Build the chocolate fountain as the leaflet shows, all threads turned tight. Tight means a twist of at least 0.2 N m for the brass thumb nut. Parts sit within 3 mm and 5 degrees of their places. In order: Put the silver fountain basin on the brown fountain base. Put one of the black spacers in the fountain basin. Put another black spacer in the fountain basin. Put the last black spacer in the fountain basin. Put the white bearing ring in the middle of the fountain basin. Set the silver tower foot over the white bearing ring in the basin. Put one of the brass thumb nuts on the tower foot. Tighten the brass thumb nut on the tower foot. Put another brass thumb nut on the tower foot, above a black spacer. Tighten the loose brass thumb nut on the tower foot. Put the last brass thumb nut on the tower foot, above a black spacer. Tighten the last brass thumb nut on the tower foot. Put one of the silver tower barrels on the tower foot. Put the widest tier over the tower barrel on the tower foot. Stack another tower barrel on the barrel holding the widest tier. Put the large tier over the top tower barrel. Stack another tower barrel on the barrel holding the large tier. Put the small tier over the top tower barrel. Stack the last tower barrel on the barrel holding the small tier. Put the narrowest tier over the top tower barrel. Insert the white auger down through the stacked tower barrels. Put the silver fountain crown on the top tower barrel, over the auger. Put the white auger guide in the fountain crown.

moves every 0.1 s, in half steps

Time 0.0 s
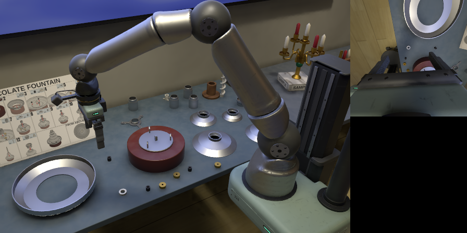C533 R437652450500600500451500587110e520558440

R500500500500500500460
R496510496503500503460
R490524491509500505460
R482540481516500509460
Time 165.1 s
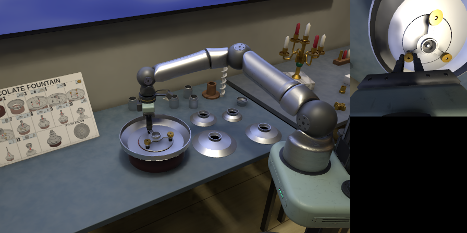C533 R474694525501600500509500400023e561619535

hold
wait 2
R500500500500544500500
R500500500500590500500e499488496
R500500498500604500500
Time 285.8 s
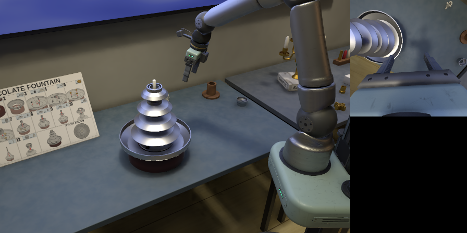C533 R515645545479597510544501590082e587549483

R567552564499510494500
R567552564497510493500
R565552564497512495500
R565552564497512495500
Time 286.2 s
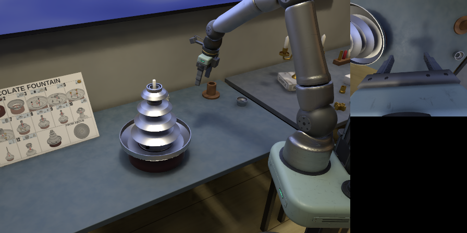C533 R532658561484598509552501585082e587552492

R565552562497510495500
R567552562497510493500
R567552562497510493500
R565552564499510496500
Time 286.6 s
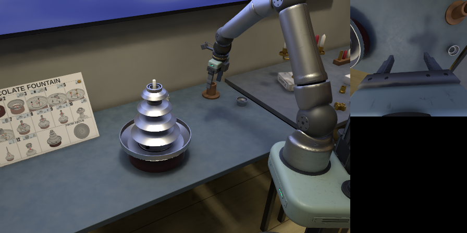C533 R546670575489599507559501581082e587558504

R565552562499512496500
R565550562497512495500
R565550562497510495500
R565552562497510495500
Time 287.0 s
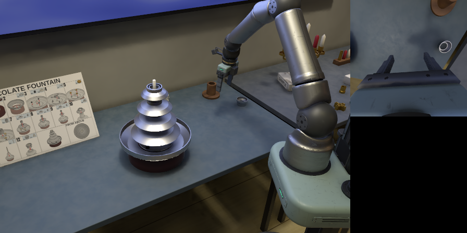C533 R561681589493600506565500576082e589567516

R565552562497512495500
R565552562497512495500
R565552562497510495500
R565552564497510495500
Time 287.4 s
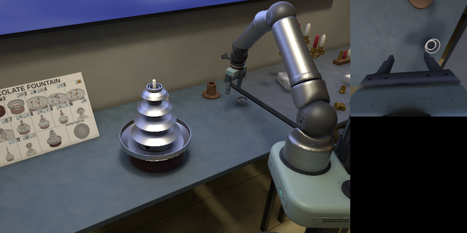C533 R576693603497600503572500570082e592579528

R565552562496510497500
R562550559496510497500
R558550554497510495500
R543544541499508496500
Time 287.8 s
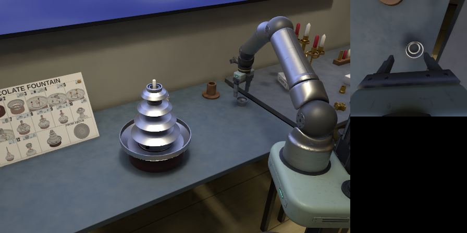C533 R589704615500600500577500564082e596594539

R526532525
R512516513500502500500
R504506503
hold
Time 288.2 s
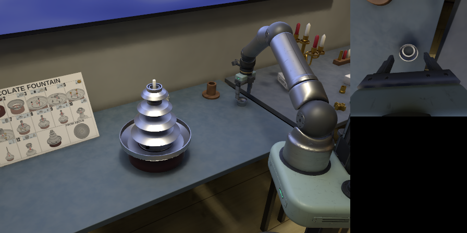C533 R591708618500600500577500563082e598600542

hold
hold
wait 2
R500518500
R500536500
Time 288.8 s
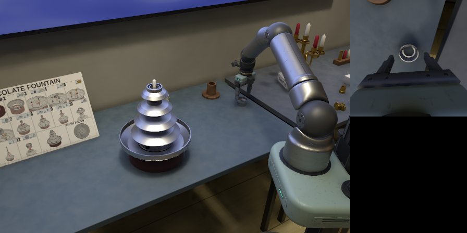C533 R591710618500600500577500563082e597601542

R500540500
R500532500
R500518500
hold
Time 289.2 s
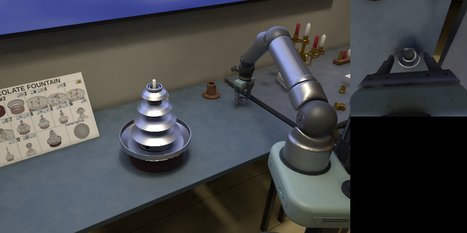C533 R591716618500600500577500563082e597605544

hold
R500500500502500500464
hold
hold
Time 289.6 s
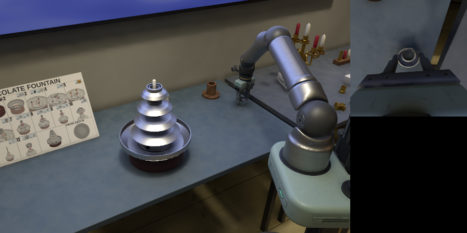C533 R591716618500600501577500563059e597605544

R500500500
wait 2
R496480497
R491460492
R476444477
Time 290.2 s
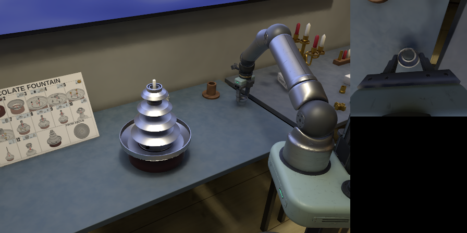C533 R590711617500600501577500563058e597601542

R461440462
R449438451e479432461
R440442443498500500500e476436458
R437444438e472438454
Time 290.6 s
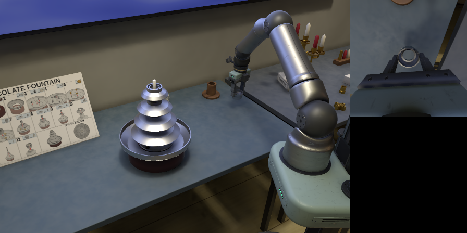C533 R579698607500600501578500563058e592586534

R437446438
R438446441
R436446440
R435444438
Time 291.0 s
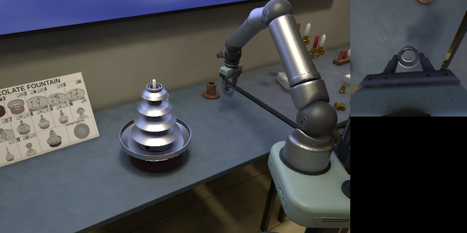C533 R565686593500600501577500563058e586574522

R437446438
R437446438
R437446438
R436444440
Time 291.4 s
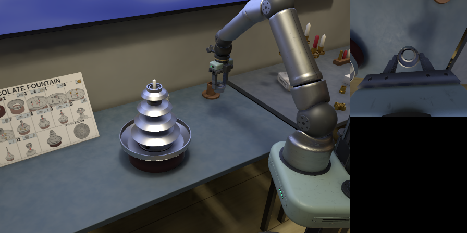C533 R553675581500600500577500563058e581565510

R436444440
R437446438
R435446438
R436446440
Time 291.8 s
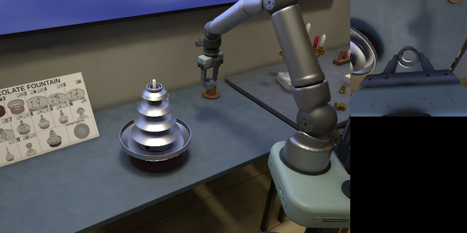C533 R537661566500600500577500563058e579558499

R436446440
R437446438
R437446438
R436444440
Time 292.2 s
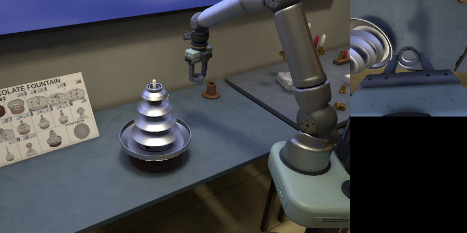C533 R523649552500600500578500563058e577554490

R436446440
R435446438
R437446438
R436446440
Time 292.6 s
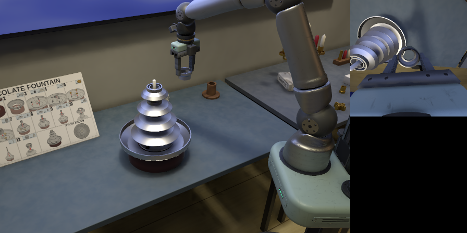C533 R508637538500600500578500563058e575553483

R434446440
R435446438
R437448438
R435454438
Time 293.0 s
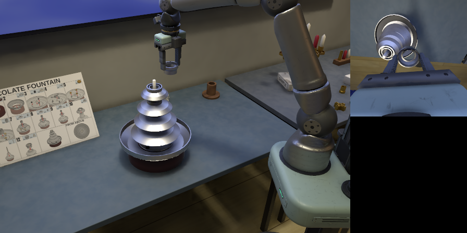C533 R494625525500600500578500563058e571553479

R433468438
R443506446
R459542459
R480552480
